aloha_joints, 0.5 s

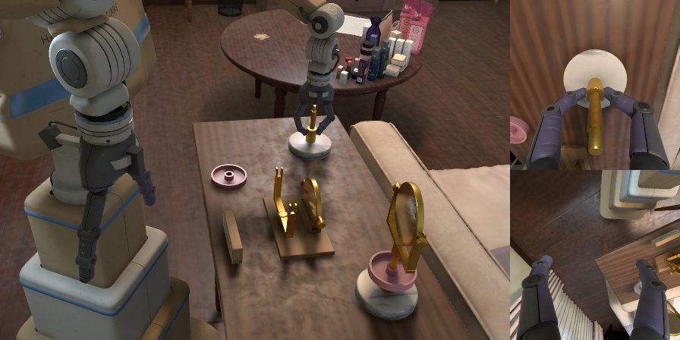R joints 134 45 -122 130 -72 24 80, 305 -298 337, 0 0 -100, 0 100 0, 126, tips 0 -74 146, 0 74 147. L joints 67 53 -95 62 -62 -1 -55, 381 491 58, 0 -1 -100, 90 44 0, 21, tips 0 19 145, 0 -18 146. Torso joints 605. Base. Camera 610 -703 791, -25 77 -59, 94 34 5
[1.164, 0.929, -1.653, 1.084, -1.087, -0.022, -0.958, 0.16, 0.000, 0.019, 0.145, 0.000, -0.018, 0.146, 2.345, 0.789, -2.125, 2.269, -1.258, 0.413, 1.396, 1.00, 0.000, -0.074, 0.146, 0.000, 0.074, 0.147, 0.605, 0.000, 0.000, 0.000]

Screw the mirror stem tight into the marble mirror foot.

[1.275, 0.918, -1.894, 1.122, -0.981, 0.069, -1.958, 0.05, 0.000, -0.007, 0.133, 0.000, 0.020, 0.125, 2.345, 0.789, -2.125, 2.268, -1.258, 0.414, 1.395, 1.00, 0.000, -0.074, 0.146, 0.000, 0.074, 0.147, 0.605, 0.000, 0.000, 0.000]
